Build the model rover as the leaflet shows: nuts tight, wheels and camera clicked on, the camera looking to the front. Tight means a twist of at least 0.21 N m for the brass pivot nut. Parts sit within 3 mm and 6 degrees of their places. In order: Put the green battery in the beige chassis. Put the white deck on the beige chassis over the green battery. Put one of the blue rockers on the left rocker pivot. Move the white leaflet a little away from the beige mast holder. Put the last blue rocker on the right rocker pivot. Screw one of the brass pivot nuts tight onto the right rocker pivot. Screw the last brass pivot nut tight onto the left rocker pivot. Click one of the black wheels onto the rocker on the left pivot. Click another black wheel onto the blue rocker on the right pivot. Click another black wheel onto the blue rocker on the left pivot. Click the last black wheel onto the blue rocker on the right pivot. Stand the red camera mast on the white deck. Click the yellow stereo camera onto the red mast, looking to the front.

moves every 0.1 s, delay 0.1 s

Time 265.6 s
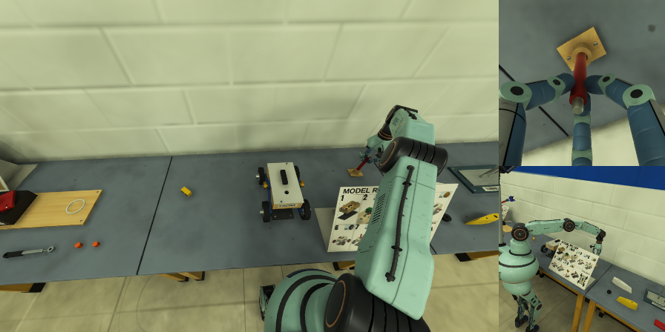C551 R652662386500600500444500583010t500483646i510506646m490506646e605581315

R500480500
R500478499
R500479499
R500487500
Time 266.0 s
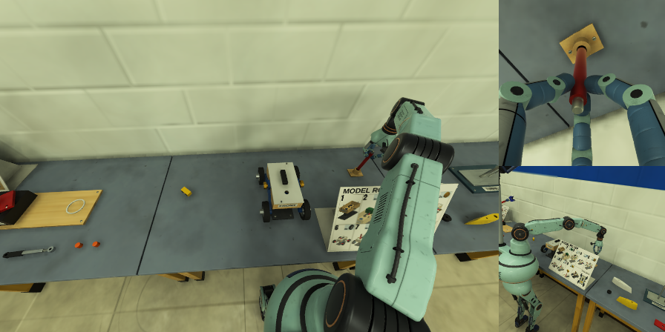C551 R652653386500600500444500583010t500483646i510506646m490506646e604576314

hold
R500500500
hold
hold
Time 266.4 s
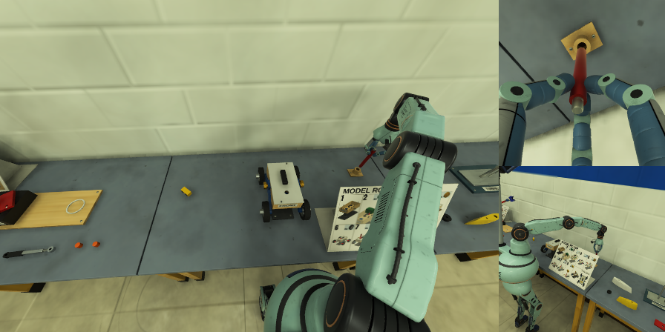C551 R652651386500600500444501583010t500483646i510506646m490506646e604576314

R492489498499500500500
R482479496497501501500
R465479492494503502500
R450486487492504502500
